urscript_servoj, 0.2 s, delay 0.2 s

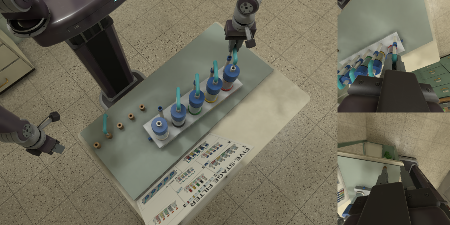R joints 43 38 45 90 1 7 25, 302 -413 1033, 0 0 -100, -93 -36 0, 36. L joints 18 48 23 84 6 24 114, 476 314 1081, 4 -3 -100, 68 74 0, 13. Torso joints 986. Base. Camera 716 -197 1854, -27 19 -95, 67 74 -4
servoj([0.7523, 0.6552, 0.7885, 1.5713, 0.0106, 0.1199, 0.4397]) # right
rq_move(157) # right
servoj([0.3163, 0.8396, 0.3957, 1.4667, 0.1036, 0.4124, 1.9895]) # left
rq_move(219) # left
set_torso([0.986])
set_base([0.000, 0.000, 0.0000])

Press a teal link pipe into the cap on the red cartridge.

servoj([0.7519, 0.6555, 0.7884, 1.5711, 0.0080, 0.1203, 0.4427]) # right
servoj([0.3157, 0.8554, 0.4004, 1.4572, 0.1067, 0.3974, 1.9856]) # left
rq_move(255) # left
set_base([0.000, 0.000, 0.0001])
